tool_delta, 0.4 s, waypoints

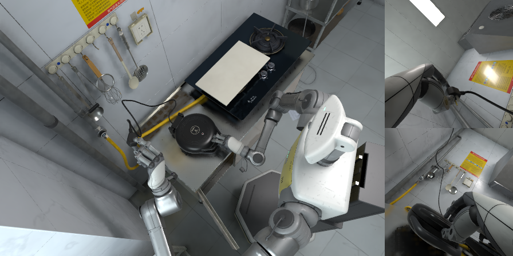R -11 1305 526, -72 53 45, -45 -85 29, 25, tips 15 30 134, 25 71 135, 7 71 135, -11 43 72. L -261 728 295, -73 -33 60, -51 85 -15, 3, tips 17 -42 131, 17 -75 133, 7 -49 68, -11 -46 60. Base. Camera 1953, -10 90 42, 99 11 0

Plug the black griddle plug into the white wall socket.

R500491464501500500499t500500500i500500500m500499499r500500500 L500500500500500500497t498465480i511560461m500501500r500500500 B500500500
